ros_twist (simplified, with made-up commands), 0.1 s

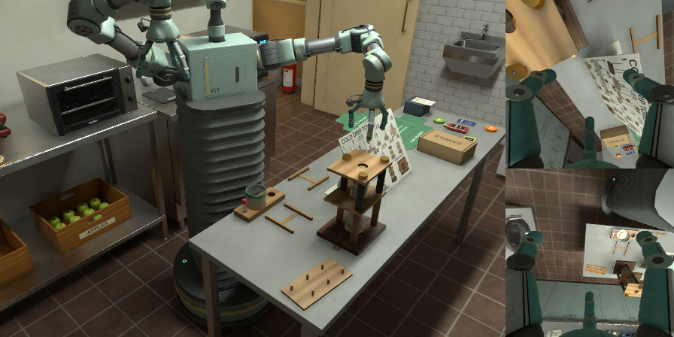R 363 -267 608, 0 0 -100, 0 100 0, 142, tips 0 -82 147, 71 41 147, -71 41 147. L 485 401 344, 0 0 -100, -87 -49 0, 110, tips 0 63 147, 54 -32 147, -54 -31 147. Base. Camera 1613 -507 1001, -80 33 -51, 38 92 -1

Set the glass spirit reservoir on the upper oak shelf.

right_twist: {linear: {x: 0.000, y: 0.000, z: 0.000}, angular: {x: 0.00, y: 0.00, z: 0.00}}
right_gripper: {position: 0.142}
right_thumb: {thumb_x: 0.000, thumb_y: 0.000, thumb_z: 0.000}
right_index: {index_x: 0.000, index_y: 0.000, index_z: 0.000}
right_middle: {middle_x: 0.000, middle_y: 0.000, middle_z: 0.000}
left_twist: {linear: {x: -0.083, y: -0.208, z: -0.014}, angular: {x: 0.00, y: 0.00, z: 0.31}}
left_gripper: {position: 0.110}
left_thumb: {thumb_x: 0.000, thumb_y: 0.000, thumb_z: 0.000}
left_index: {index_x: 0.000, index_y: 0.000, index_z: 0.000}
left_middle: {middle_x: 0.000, middle_y: 0.000, middle_z: 0.000}
cmd_vel: {linear: {x: 0.000, y: 0.000}, angular: {z: 0.00}}
